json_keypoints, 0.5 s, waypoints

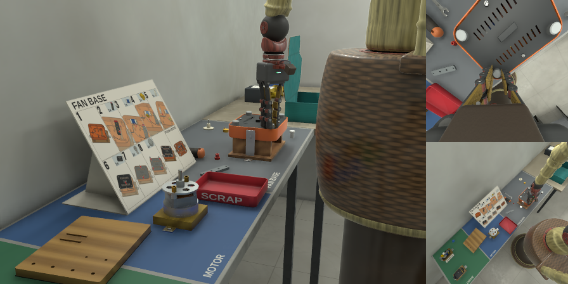R 411 -205 120, 0 0 -100, -47 -88 0, 20. Base. Camera -88 995 414, 49 -83 -27, -86 -51 0
{"arm": {"points": [410.7, -205.0, 239.7, 420.2, -187.3, 119.7, 401.2, -223.0, 119.8]}, "base": [0.0, 0.0, 0.000]}

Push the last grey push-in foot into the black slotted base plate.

{"arm": {"points": [408.9, -204.6, 221.7, 416.8, -189.6, 101.7, 401.0, -219.3, 101.7]}}
